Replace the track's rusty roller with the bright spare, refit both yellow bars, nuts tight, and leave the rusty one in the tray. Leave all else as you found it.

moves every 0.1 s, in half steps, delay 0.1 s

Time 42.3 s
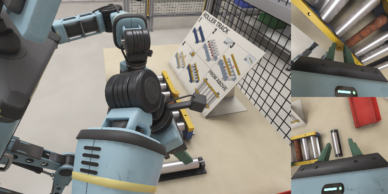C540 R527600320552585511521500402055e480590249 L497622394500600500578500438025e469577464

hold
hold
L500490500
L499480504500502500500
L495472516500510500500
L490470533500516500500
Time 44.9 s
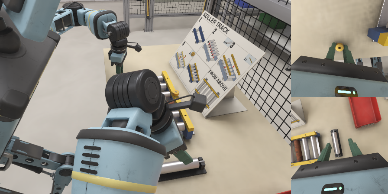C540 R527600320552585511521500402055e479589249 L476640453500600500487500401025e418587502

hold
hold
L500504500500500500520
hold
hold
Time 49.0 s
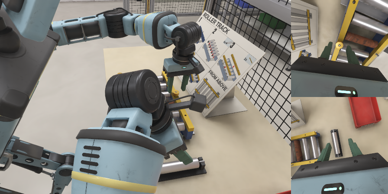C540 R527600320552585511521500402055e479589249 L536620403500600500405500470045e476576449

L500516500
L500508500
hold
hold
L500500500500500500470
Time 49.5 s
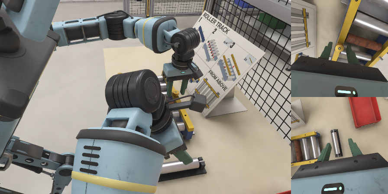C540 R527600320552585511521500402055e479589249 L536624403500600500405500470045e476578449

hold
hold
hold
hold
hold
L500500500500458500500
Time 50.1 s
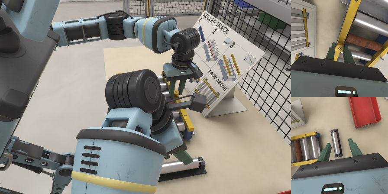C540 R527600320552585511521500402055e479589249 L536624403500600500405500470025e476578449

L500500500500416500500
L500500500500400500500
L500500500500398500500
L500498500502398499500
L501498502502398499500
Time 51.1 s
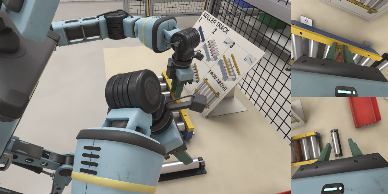C540 R527600320552585511521500402055e479589249 L535624402500600499544499410025e476578450

L501500502504398501500
L501500502503398501500
L501500502503398501500
L501500504503398501500
L499500504503398501500
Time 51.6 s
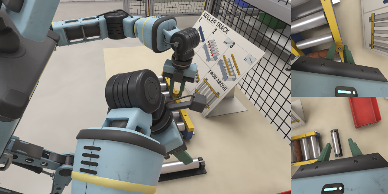C540 R527600320552585511521500402055e479589249 L536624402501600499598499482025e476578450

L499500504503398501500
L499500503503404501500
L499500503503438501500
hold
hold
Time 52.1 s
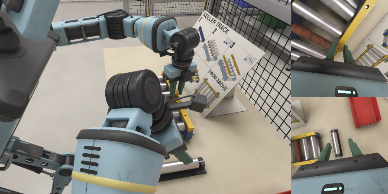C540 R527600320552585511521500402055e479589249 L536624402501600500584499553025e476577450

L499500503501500502500
hold
L499500503501500502510
hold
hold
hold
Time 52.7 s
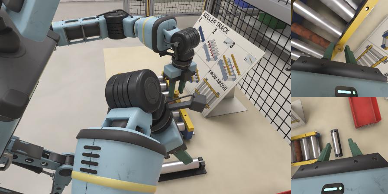C540 R527600320552585511521500402055e479589249 L536624403500600500584500554035e476577450

L500500500500510500500
L500500500500548500500
L500500500500588500500
L500500500498608501500
L500500500498612501500
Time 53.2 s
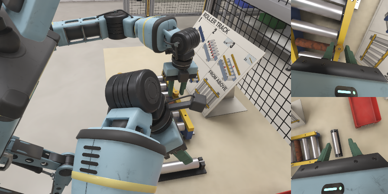C540 R527600320552585511521500402055e479589249 L536624403500600500599500513035e476578450

L500500500498612501500e500494500
L500500500500612500500
L500498500500612500500
L500500500498612501500
L500502500498612501500
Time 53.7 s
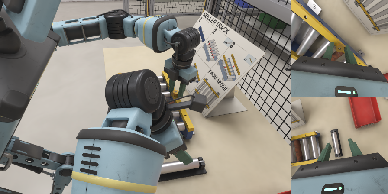C540 R527600320552585511521500402055e479590249 L536624403500600500561500421035e476577449

L500502500497612499500
L500500500497612499500
L500498500498612501500
L500498500500614500500
L500500500500612500500
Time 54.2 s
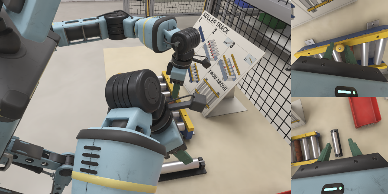C540 R527600320552585511521500402055e479590249 L536624403500600500463500407035e476578450

L500502500498612501500
L500500500498612501500
L500500500498612501500
L500500500498612501500
L500500500497612499500e497494505
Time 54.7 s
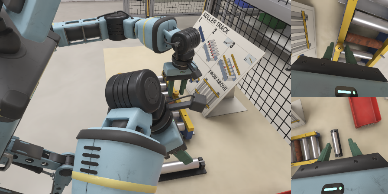C540 R527600320552585511521500402055e479590249 L535624403500600500401500485035e476579449

L500500500497612499500
L501500502500612500500
L500500500500612500500
L499500498498612501500
L500500500498614501500
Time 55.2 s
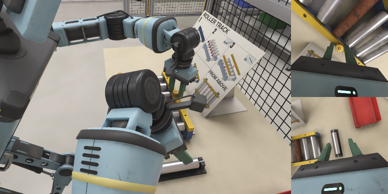C540 R527600320552585511521500402055e479590249 L536624403500600500437500578035e476578450

L500500500500612500500
L500500500500612500500
L500500500498612501500
L500500500498606501500
L500500500500566500500
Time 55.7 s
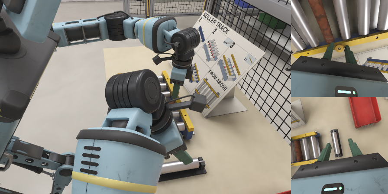C540 R527600320552585511521500402055e480590249 L536624403500600500535500594035e476579450

L500500500500524500500
L500500500500504500500
L500500500500500500480
hold
hold
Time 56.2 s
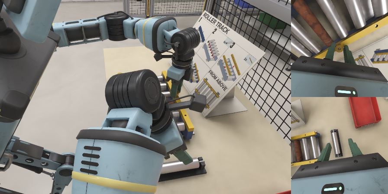C540 R527600320552585511521500402055e480590249 L535624403500600500553500585025e476579450

hold
L501500502500492500500
L501500502500454500500
L501500502502412499500
L501500502502390499500e500492500
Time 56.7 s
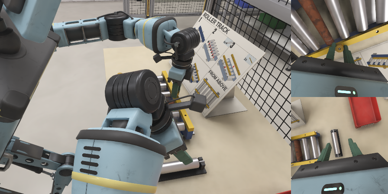C540 R527600320552585511521500402055e479590249 L535624403500600500532500595025e476579450

L501500502502388499500
L501500502502388499500
L501498502503388501500
L501498502504386501500
L501498502504386501500
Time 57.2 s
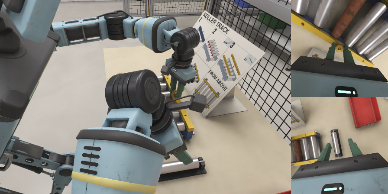C540 R527600320552585511521500402055e479590249 L535624402500600499435501576025e476579450

L501498504503388501500
L501498504503388501500
L501498504503386501500
L499498504503388501500
L499498504503388501500
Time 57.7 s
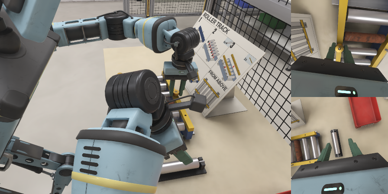C540 R527600320552585511521500402055e479590249 L536624402501600499402500482025e476579450

L499498503503388501500
L499498503503388503500
L499498503503388503500e501492496
L499498503503388501500
L499498503503386501500
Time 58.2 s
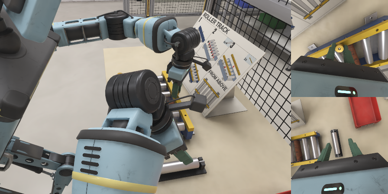C540 R527600320552585511521500402055e479590249 L536624402500600500465500406025e476578450

L499500503503386501500
L499500503503388501500
L499500503503388501500
L498500501503388501500
L498500501504388501500
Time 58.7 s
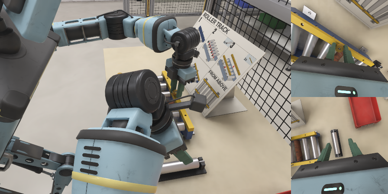C540 R527600320552585511521500402055e479590249 L536624403500600499564499423025e476578450

L498500501503388501500
L498500501503388501500
L498500501503388501500e499490498
L498500501501388502500
L500500500501394502500
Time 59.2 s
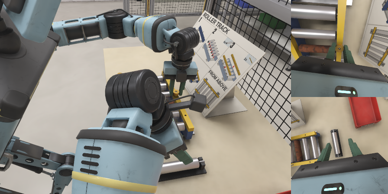C540 R527600320552585511521500402055e479590249 L536624403501600500599499516025e476577450

L500500500501432502500
hold
L500500500501496502500
hold
L500500500501500502510
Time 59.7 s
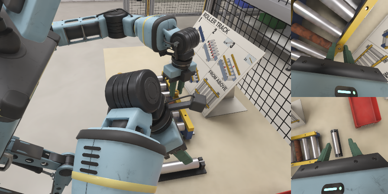C540 R527600320552585511521500402055e479590249 L536624403501600500585499553025e476577450

L500500500500500500509
hold
hold
L500500500499508503500
L500500500499546503500
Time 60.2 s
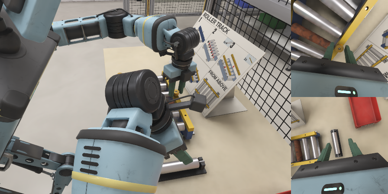C540 R527600320552585511521500402055e479590249 L536624403500600500585499553034e476576450

L500500500498588501500
L500500500499608498500
L500500500499612498500
L500500500498612501500
L500500500498612501500
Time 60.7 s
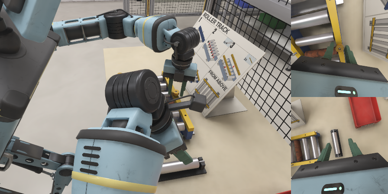C540 R527600320552585511521500402055e479590249 L536623403500600500596500472034e476577450

L500502500500612500500
L500500500500612500500
L500500500498614501500
L500500500498612501500
L500500500498612501500
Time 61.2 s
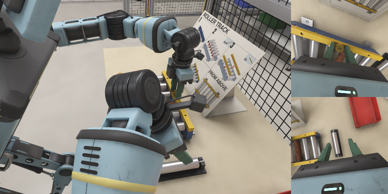C540 R527600320552585511521500402055e479590249 L536624403500600500524500403034e476578449

L500500500498612501500e500494500
L500500500499612498500
L500498500497612499500
L500500500498612501500
L500502500498612501500
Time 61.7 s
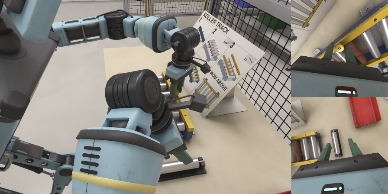C540 R527600320552585511521500402055e480590249 L536623403500600500429500430034e476578450

L500500500500614500500
L500500500500614500500
L500500500498612501500
L500500500498612501500
L501500502498612501500
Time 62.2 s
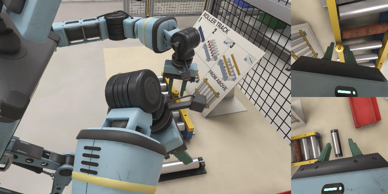C540 R527600320552585511521500402055e480590249 L536624403500600500404500527034e476579449

L500500500498612501500
L500500500498612501500
L500500500499612498500e499494503
L500500500499612498500
L500498500498612501500
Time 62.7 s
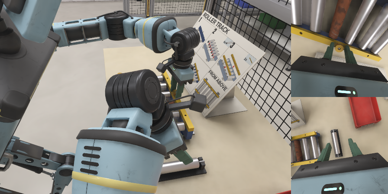C540 R527600320552585511521500402055e480590249 L536624403501600500474500597034e476579450

L500500500499612503500
L500500500500606500500
L500500500500566500500
L500500500500524500500
hold
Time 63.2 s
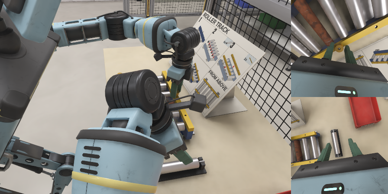C540 R527600320552585511521500402055e479590249 L535624403500600500552500585034e476579450

L500500500500500500481
hold
hold
hold
hold
hold
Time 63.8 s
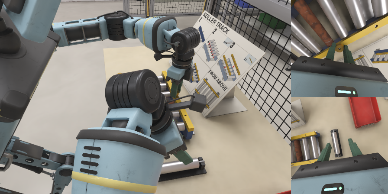C540 R527600320552585511521500402055e479590249 L535624403500600500553500585025e476579449

L502500499500492500500
L502500499500454500500
L501500502502412499500
L501500502502390499500
L501500502502386499500
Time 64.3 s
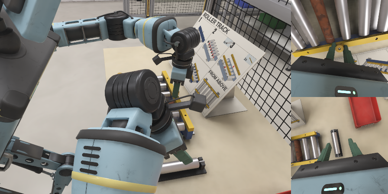C540 R527600320552585511521500402055e479590249 L535624402500600500512500599025e476579450

L503500501502388499500
L501500502504388501500
L501500502504386501500e499492498
L501500504503386501500
L501500504503388501500
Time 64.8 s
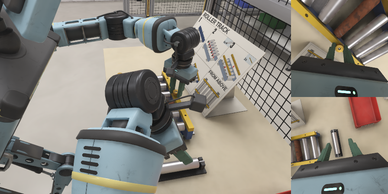C540 R527600320552585511521500402055e479590249 L535623402500600499420501561025e476579450

L501500504503388501500
L501500504503388501500
L499500504503386501500
L499500504503386501500
L499500504503388503500
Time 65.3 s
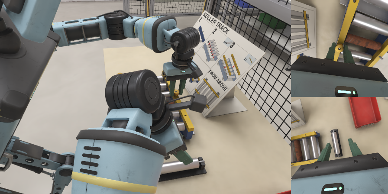C540 R527600320552585511521500402055e479590249 L536623402501600499407500462025e476578450

L499500503503388503500
L499500503503386501500
L499500503503386501500
L499500503503388501500e498490501
L499500503503388501500
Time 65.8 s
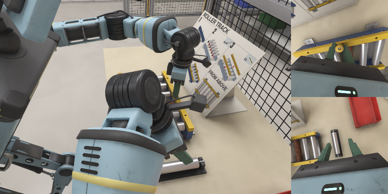C540 R527600320552585511521500402055e479590249 L536623402500600499486499401025e476578450

L499500503503388501500
L499500503503388501500
L498500501503388501500
L498500501503388501500
L498500501503388503500
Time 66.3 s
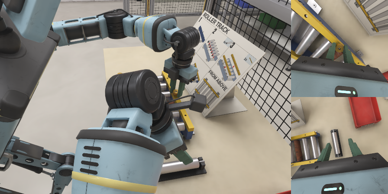C540 R527600320552585511521500402055e479590249 L536623403501600499578499438025e476577450

L498500501503388503500
L498500501503386501500
L498500501503388501500
L500500500501396502500
L500500500501434502500
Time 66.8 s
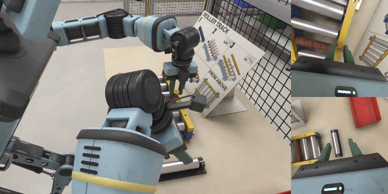C540 R527600320552585511521500402055e479590249 L536623403501600500593500536025e476577450

hold
L500500500501496502500
hold
hold
L500500500500500500510
L500500500500500500509
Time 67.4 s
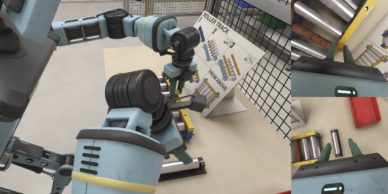C540 R527600320552585511521500402055e479590249 L536623403500600500585500553025e476577450

hold
hold
L500500500500508500500
L500500500498544501500
L500500500498582501500
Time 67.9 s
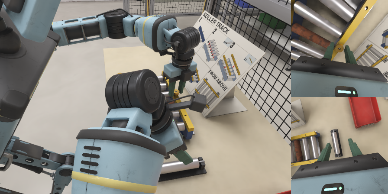C540 R527600320552585511521500402055e479590249 L536623403500600500586500552034e476577450

L500502500500602500500
L500502500500606500500
L500500500498606501500
L500500500498606501500
L500500500498608501500
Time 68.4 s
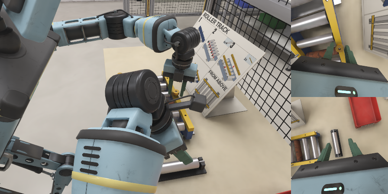C540 R527600320552585511521500402055e479590249 L536623403500600500594500467034e476578450

L500500500500608500500
L500500500499606498500e499492503
L500500500498606501500
L500498500498606501500
L500500500498606501500
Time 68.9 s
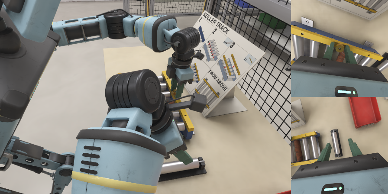C540 R527600320552585511521500402055e479589249 L536623403500600500524500403034e476577450

L500500500498606501500
L500500500498606501500
L500500500499608498500
L500500500499606498500
L500500500498606501500
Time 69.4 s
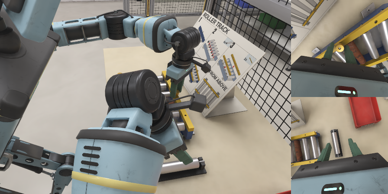C540 R527600320552585511521500402055e479589249 L536623403500600500432500427034e476578450

L500500500498606501500
L500500500498606501500
L500500500500606500500
L500500500500608500500
L500500500498606501500
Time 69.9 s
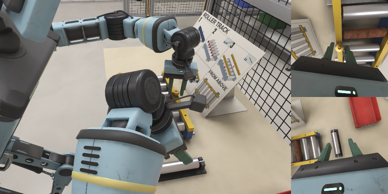C540 R527600320552585511521500402055e479589249 L536623403500600500401500516034e476578450

L500500500498606501500
L500500500498606501500
L500500500498606501500
L500500500498606501500
L500500500499606498500e502494499
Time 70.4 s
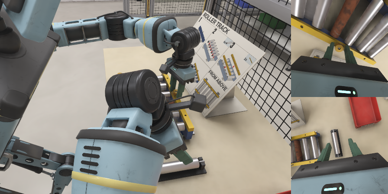C540 R527600320552585511521500402055e479589249 L535623403500600500459500591034e476579449

L500500500499600498500
L500500500500564500500
hold
hold
L500500500500500500481
